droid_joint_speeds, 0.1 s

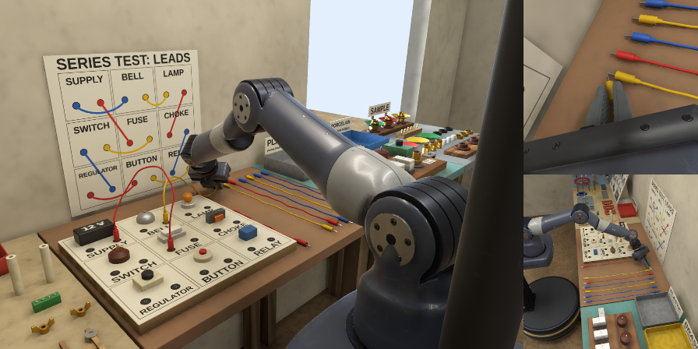R joints 9 78 35 -49 43 -103, 791 -233 16, 41 -59 -70, -82 -57 0, 10. Torso joints 476. Base. Camera -123 463 467, 67 -65 -34, -70 -72 0

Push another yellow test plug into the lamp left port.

[0.01, -0.14, 0.14, 0.16, -0.03, 0.04, 1.00, 0.001, 0.000, 0.000, 0.00]
